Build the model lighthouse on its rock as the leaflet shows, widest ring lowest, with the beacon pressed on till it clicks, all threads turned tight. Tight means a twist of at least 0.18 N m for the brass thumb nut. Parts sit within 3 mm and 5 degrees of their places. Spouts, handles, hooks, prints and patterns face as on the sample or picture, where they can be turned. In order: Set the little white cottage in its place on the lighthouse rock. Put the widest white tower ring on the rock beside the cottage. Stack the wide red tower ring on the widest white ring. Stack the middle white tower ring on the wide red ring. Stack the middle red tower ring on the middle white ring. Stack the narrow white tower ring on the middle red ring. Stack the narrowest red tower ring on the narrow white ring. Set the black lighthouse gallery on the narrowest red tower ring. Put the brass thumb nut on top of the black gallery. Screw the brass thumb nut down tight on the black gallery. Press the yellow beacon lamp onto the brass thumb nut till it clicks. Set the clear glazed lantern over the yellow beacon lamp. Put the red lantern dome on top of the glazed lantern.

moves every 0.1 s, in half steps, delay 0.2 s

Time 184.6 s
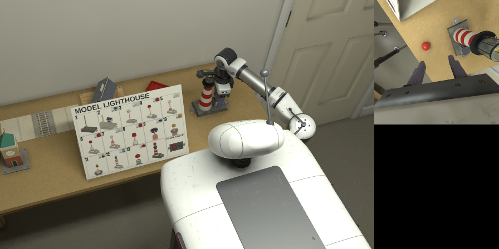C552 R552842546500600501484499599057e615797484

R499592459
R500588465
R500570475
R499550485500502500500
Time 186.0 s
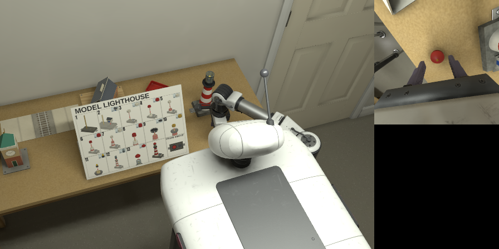C552 R553875535500600500485500599057e623815477

hold
hold
hold
R500500500500500500477
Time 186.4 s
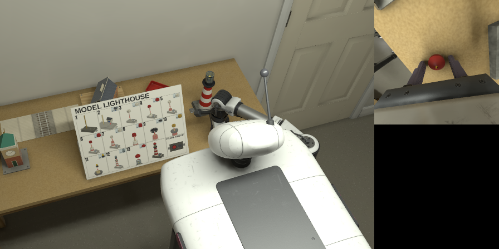C552 R554882535500600500485500599057e623818477

hold
hold
hold
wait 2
R500500500500500500492
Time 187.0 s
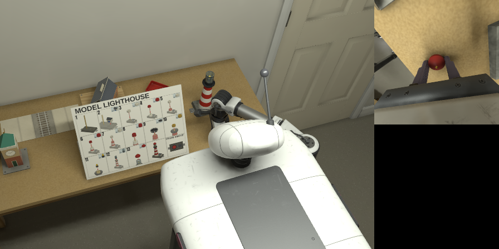C552 R554882535500600500485500599039e623818477

hold
hold
R500500500500500500504
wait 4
R503474507
R505446513
R508420520
R506408526500498500500
R503398530
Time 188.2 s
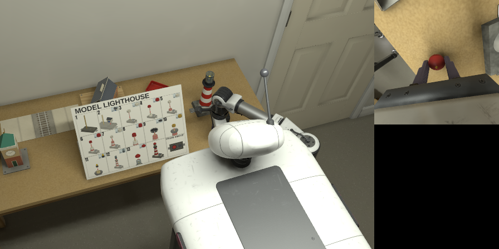C552 R554877537500600500485500599039e623815477

R502396529e482454516
R496396528e479458520
R488398532e471454526
R482404543
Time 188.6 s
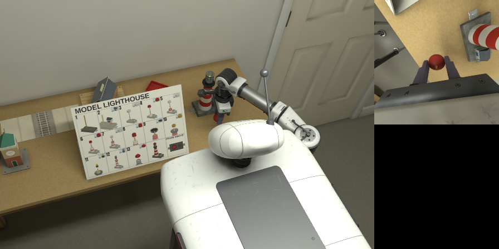C552 R555856542500600500484500599039e621805479

R475412554
R472426569
R471438582
R473454590
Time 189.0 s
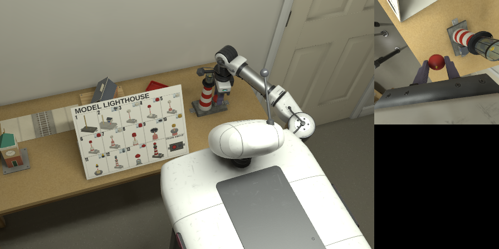C552 R551836550500600500484500599039e613796486

R477470589502500499500
R483490572
R491506549
R496510526
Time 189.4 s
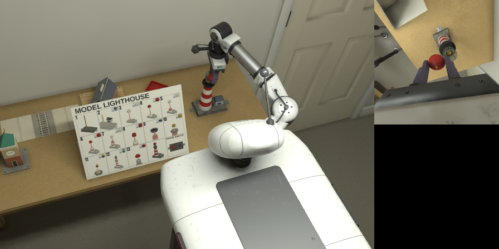C552 R545825568500600499484501599039e599791498

hold
hold
hold
R502504498
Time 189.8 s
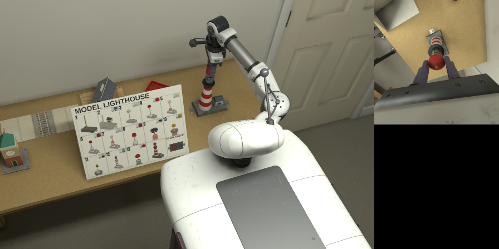C552 R544826574500600500484500599039e594791502

R500508498
R500510498
R500512500
R500514500
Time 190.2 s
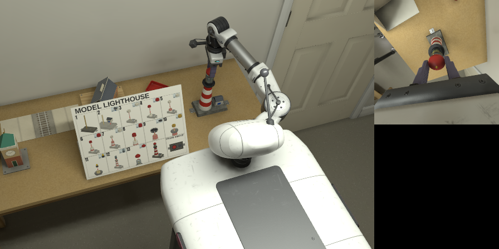C552 R544827574500600500484500599039e595792502

R500514500
R500510500
hold
hold
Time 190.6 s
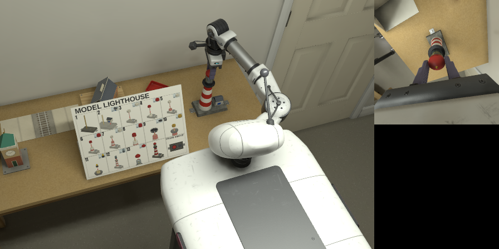C552 R544829574500600500484500599039e595793502

R500508500498500500514
hold
hold
hold
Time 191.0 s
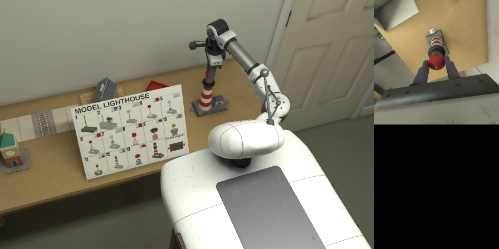C552 R544829574500600500484500599039e595793502

hold
hold
hold
hold
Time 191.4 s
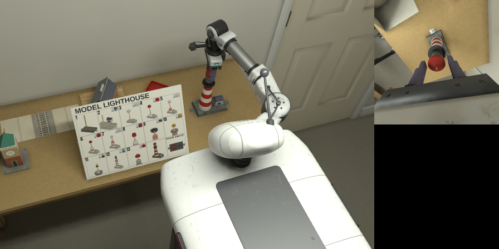C552 R544830574500600500484500599053e595793502

R502474500
R506446501
R516428504
R526428504
R532444505
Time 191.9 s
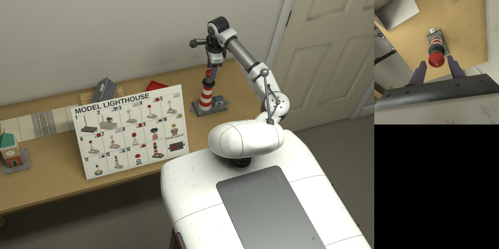C552 R544825574500600500484500599053e594791502

R532464505
R522484503
R510496502
hold
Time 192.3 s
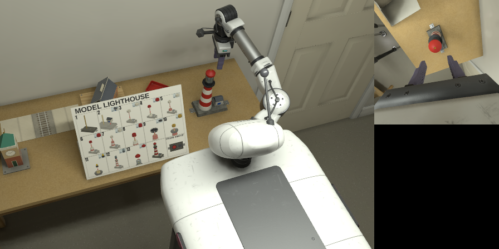C552 R551813575500600500484500599053e592786501

hold
hold
hold
hold
